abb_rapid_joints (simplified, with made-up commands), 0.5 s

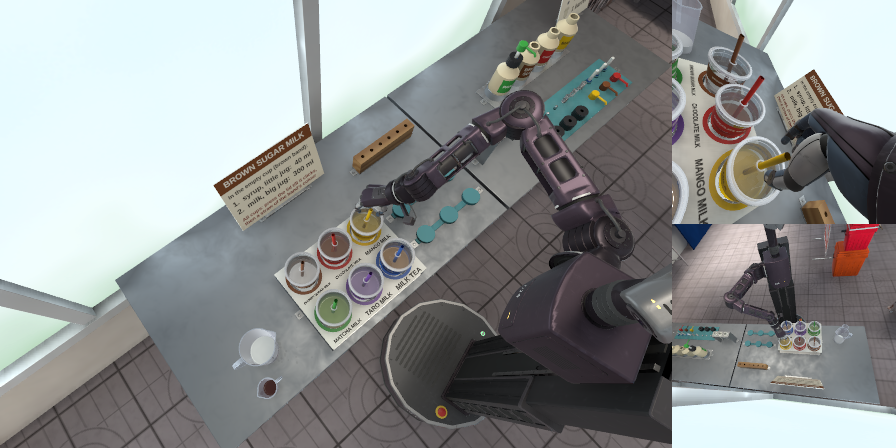R joints 98 38 -119 110 46 -44 71, 521 -67 210, 3 2 -100, 91 42 4, 25, tips 13 13 104, 13 66 105, 5 36 62, -8 34 55, -18 33 50. Torso joints 741. Base. Camera 362 353 1186, 20 -32 -93, -82 -57 2
MoveAbsJ [98.0,38.5,-119.0,110.4,46.3,-43.8,71.2], v10, fine, tool0;
g_MoveTo 25.4;
Set_thumb [12.6,13.1,104.2];
Set_index [12.7,65.9,105.3];
Set_middle [4.9,36.4,62.3];
Set_ring [-8.2,33.5,54.7];
Set_little [-18.0,32.9,49.5];
Set_torso [741.5];
Set_base [0.0,0.0,0.0];

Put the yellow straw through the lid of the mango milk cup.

MoveAbsJ [109.2,39.5,-118.7,113.0,60.2,-45.7,64.8], v150, fine, tool0;
Set_thumb [12.7,13.2,104.2];
Set_index [12.3,66.6,104.8];
Set_middle [4.8,36.5,62.0];
Set_ring [-8.2,33.4,55.4];
Set_little [-17.7,32.9,49.0];
Set_base [-0.1,0.0,0.0];
